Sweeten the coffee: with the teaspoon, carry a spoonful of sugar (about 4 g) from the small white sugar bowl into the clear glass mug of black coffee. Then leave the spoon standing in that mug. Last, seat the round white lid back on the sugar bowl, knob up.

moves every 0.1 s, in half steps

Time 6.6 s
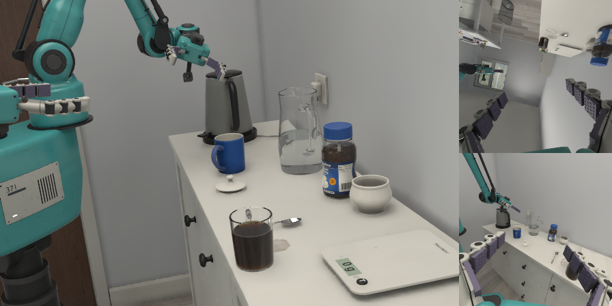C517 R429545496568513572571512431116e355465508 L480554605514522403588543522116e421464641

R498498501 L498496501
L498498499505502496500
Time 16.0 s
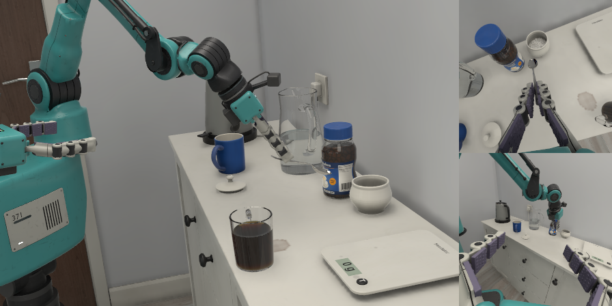C517 R429562496568513572571512431116e355482508 L527591540551586507507504400007e422486590

L584450510493514535500
L585454502495514536500
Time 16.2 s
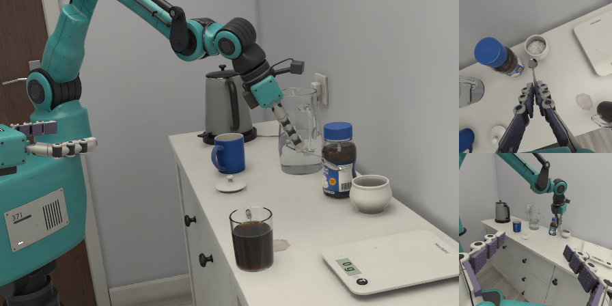C517 R429562496568513572571512431116e355482508 L534587540541591504503503400007e426487592

L584464498495514536500
L579472495495514536500
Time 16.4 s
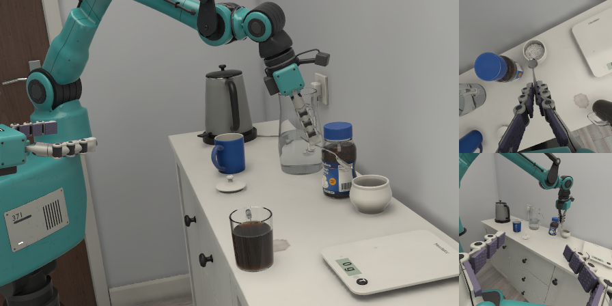C517 R429562496568513572571512431116e355482508 L542584539530595502498502400007e433492591

L563484497496512530500
L541492499496510522500
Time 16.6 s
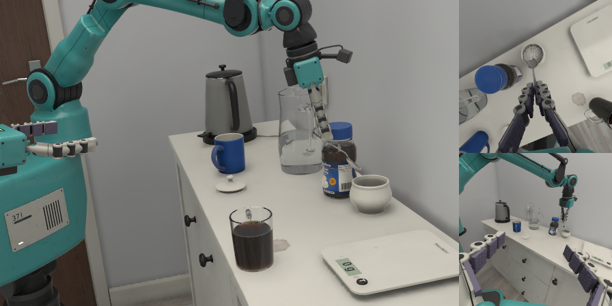C517 R429562496568513572571512430116e355482508 L548583539520598500494501400007e441500590

L521496502497506511500
L507496502
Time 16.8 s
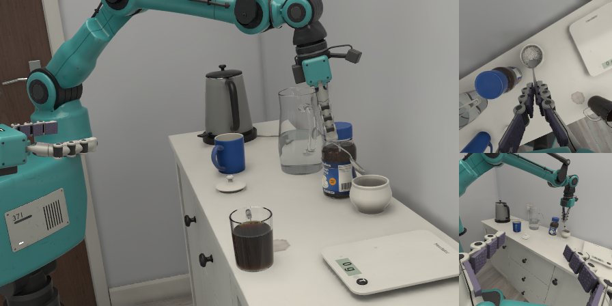C517 R429562496568513572571512431116e355482508 L550583539517599499492500400007e445504589

hold
hold
hold
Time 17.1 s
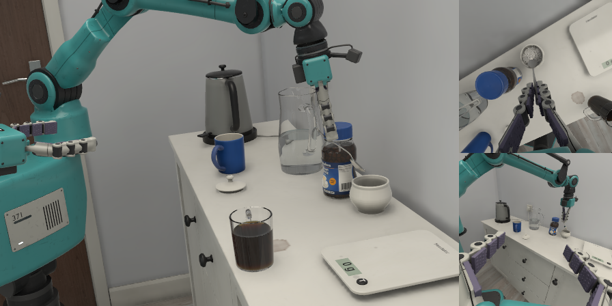C517 R429562496568513572571512431116e355482508 L550583539517599498492500400007e445504589

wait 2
L496496501
hold
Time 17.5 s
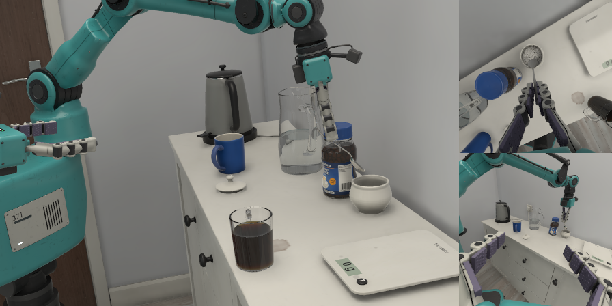C517 R429562496568513572571512431116e355482508 L550583539517599498492500400007e445504589

hold
hold
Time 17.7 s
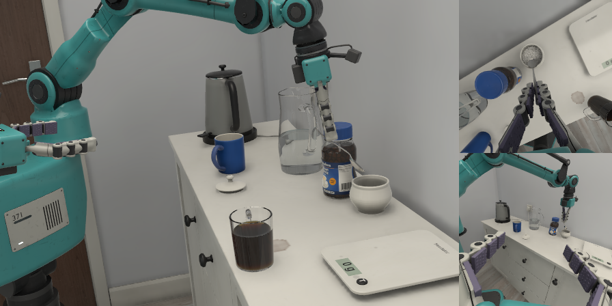C517 R429562496568513572571512431116e355482508 L549583539517599499492500400007e445504589

L502510501495494504500
L508522500492490508500
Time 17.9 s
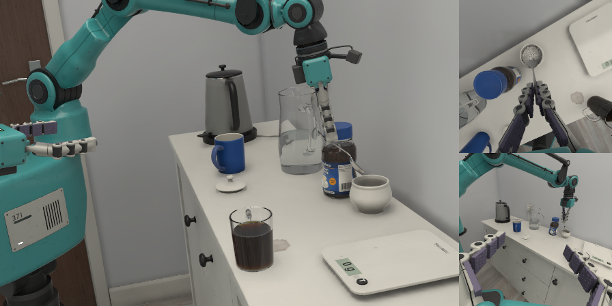C517 R429562496568513572571512431116e355482508 L550584539516599497494498400007e445504589

L515536500491490513500
L516542500495494514500
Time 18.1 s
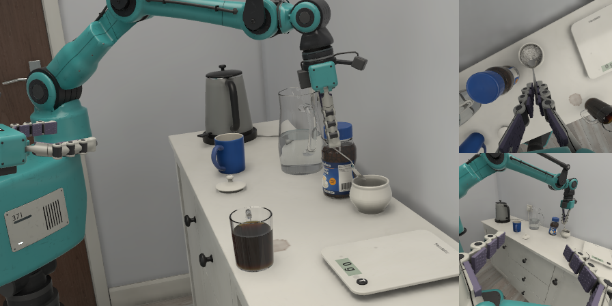C517 R429562496568513572571512431116e355482508 L551588538511599495497496400007e448508589

L515542500499498511500
L513536501500500508500
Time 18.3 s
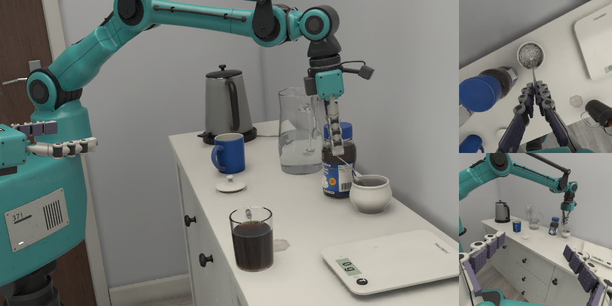C517 R429562496568513572571512431116e355482508 L553592538508600495498496400007e451513588

L509528502
L507524502
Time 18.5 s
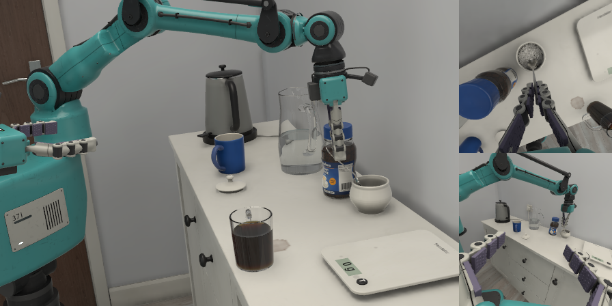C517 R429562496568513572571512431116e355482508 L554595538507600495498496400007e453517588

L507520502
L506518500
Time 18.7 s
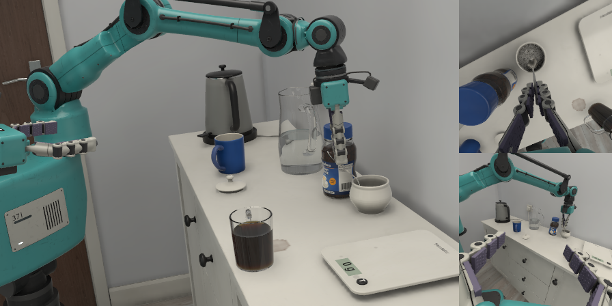C517 R429562496568513572571512431116e355482508 L554597538507600495498496400007e454518587

L506516500499500496500
L504516501500500492500
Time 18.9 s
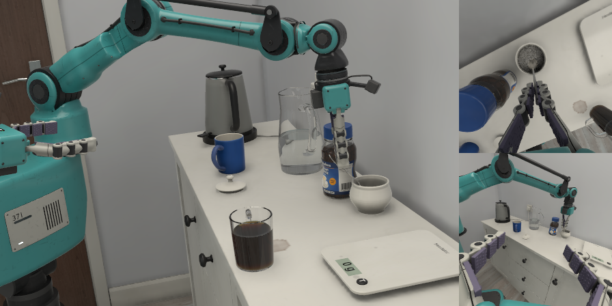C517 R429562496568513572571512431116e355482508 L555599538508600495498495400007e455519587

L501514502500500485500
L498512501499500482500
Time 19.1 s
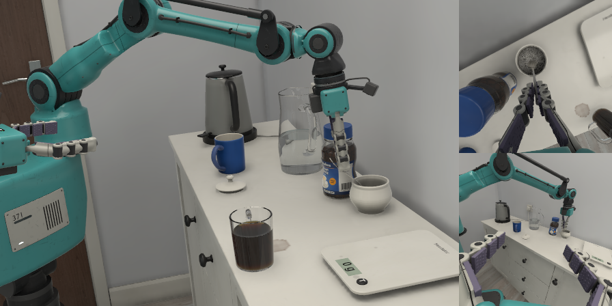C517 R429562496568513572571512431116e355482508 L555600538511599495498495400007e453517587

L498510501498500478500
L499510502498500478500
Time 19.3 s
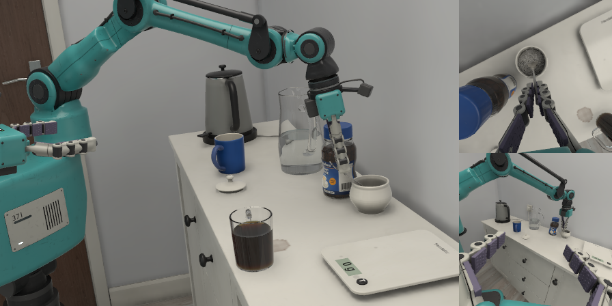C517 R429562496568513572571512431116e355482508 L555601538517598495497495400007e451513588

L499508502499500475500
L496506501499500475500
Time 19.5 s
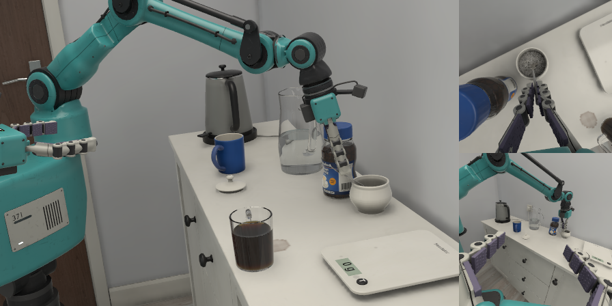C517 R429562496568513572571512431116e355482508 L555603538527596494497495400007e449510588

L496504501499500475500
L494502502498500476500
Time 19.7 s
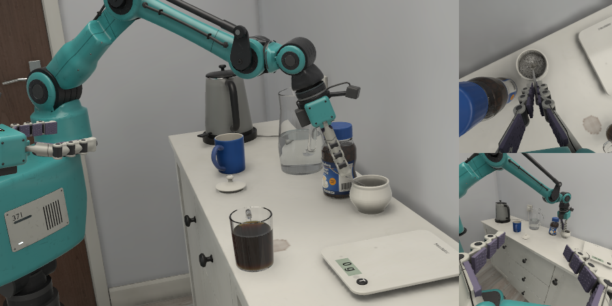C517 R429562496568513572571512431116e355482508 L555603538534594494496494400007e446507588

L492502502498500476500
L492502502498500476500
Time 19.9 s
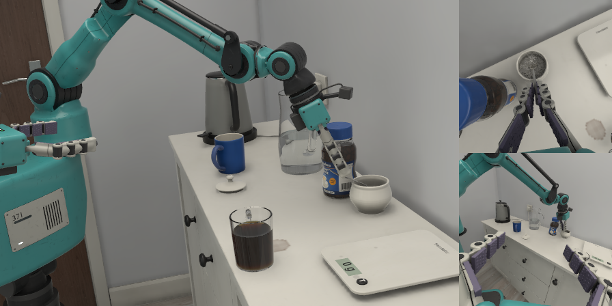C517 R429562496568513572571512431116e355482508 L555604538541591492496494400007e444504589

L490502501499500475500
L488500501499500475500
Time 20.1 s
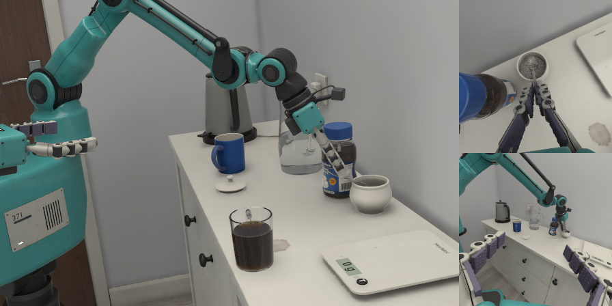C517 R429562496568513572571512431116e355482508 L554604538546588492496493400007e442502589

L486502502499500475500
L486502502498500476500
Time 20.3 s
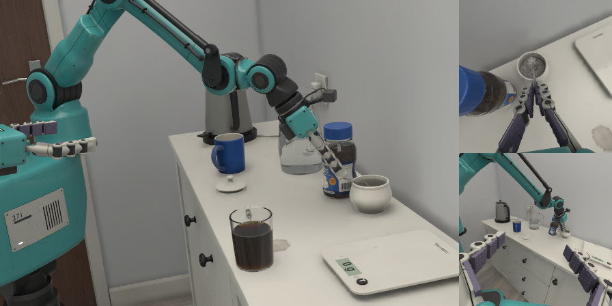C517 R429562496568513572571512431116e355482508 L553605538555583492495493400007e441500589

L486502502498500476500
L486502502499498475500
